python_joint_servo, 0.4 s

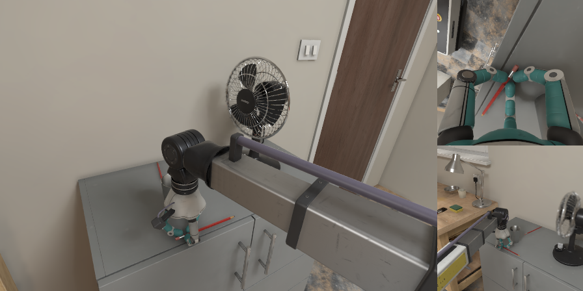R joints -16 116 137 0 -90 18, 715 193 -2, 0 -1 -100, 100 -2 0, 12, tips 0 -13 132, 12 7 132, -12 7 132. Torso joints 564. Camera 306 381 475, 75 -49 -44, -53 -85 6
arm.servo_j([-0.285, 0.116, 0.137, -0.006, -1.575, 0.309])
arm.gripper.move(0.012)
arm.move_thumb(0.000, -0.013, 0.132)
arm.move_index(0.012, 0.007, 0.132)
arm.move_middle(-0.012, 0.007, 0.132)
torso.move(0.564)

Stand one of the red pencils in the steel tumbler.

arm.gripper.move(0.006)
arm.move_thumb(0.000, -0.015, 0.133)
arm.move_index(0.008, 0.005, 0.133)
arm.move_middle(-0.007, 0.005, 0.133)
